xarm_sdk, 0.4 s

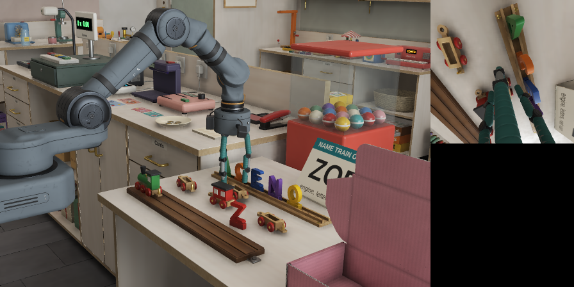R 633 -14 47, 0 0 -100, 92 39 0, 63. Base. Camera -259 -1178 572, 56 78 -28, 81 -58 1
arm.set_servo_cartesian([632.7, -13.6, 47.0, -179.9, -0.1, 112.9])
arm.set_gripper_position(419)
base.move(0.0, 0.0, 0.0)

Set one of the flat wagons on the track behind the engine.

arm.set_servo_cartesian([633.7, -14.3, 25.0, -180.1, 0.0, 112.9])
